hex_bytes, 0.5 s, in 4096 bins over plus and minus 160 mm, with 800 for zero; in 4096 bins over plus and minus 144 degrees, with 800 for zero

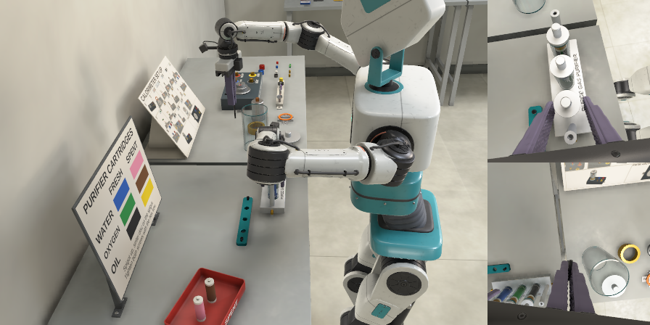R -87 741 1525, 0 100 0, 35 0 94, 4. L 39 907 1250, 4 91 42, 99 0 -10, 52. Base. Camera 995, -3 55 83, 100 6 0

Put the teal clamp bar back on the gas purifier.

800800800800800800FFF8D27414578007C67FF974800800800
